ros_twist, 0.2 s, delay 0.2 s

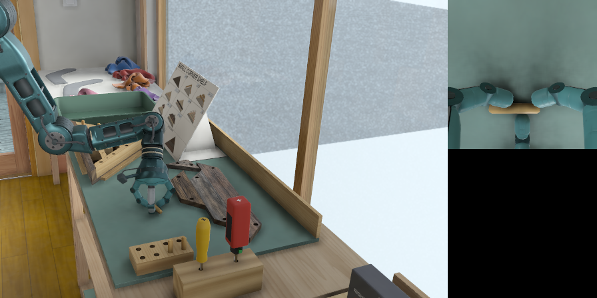R 436 -154 14, 0 0 -100, 34 94 0, 26, tips 0 -21 136, 18 11 136, -18 11 137. Base. Camera 99 -1331 725, 39 83 -39, 91 -41 4

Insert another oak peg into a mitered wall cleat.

twist: {linear: {x: -0.002, y: 0.000, z: -0.001}, angular: {x: 0.00, y: 0.00, z: 0.00}}
gripper: {position: 0.023}
thumb: {thumb_x: 0.000, thumb_y: 0.015, thumb_z: -0.004}
index: {index_x: -0.010, index_y: -0.007, index_z: -0.001}
middle: {middle_x: 0.011, middle_y: -0.007, middle_z: -0.002}
cmd_vel: {linear: {x: 0.000, y: 0.000}, angular: {z: 0.00}}
